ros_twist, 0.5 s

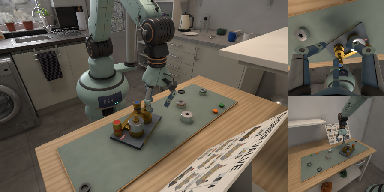R 473 62 136, -1 0 -100, -49 -87 0, 59, tips 0 -37 146, 32 19 146, -32 19 146. Base. Camera 901 -203 469, -77 39 -51, 46 89 -2

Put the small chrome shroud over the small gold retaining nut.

twist: {linear: {x: 0.019, y: 0.216, z: -0.096}, angular: {x: 0.01, y: -0.02, z: 0.00}}
gripper: {position: 0.062}
thumb: {thumb_x: 0.000, thumb_y: 0.000, thumb_z: 0.000}
index: {index_x: 0.000, index_y: 0.000, index_z: 0.000}
middle: {middle_x: 0.000, middle_y: 0.000, middle_z: 0.000}
cmd_vel: {linear: {x: 0.000, y: 0.000}, angular: {z: 0.000}}
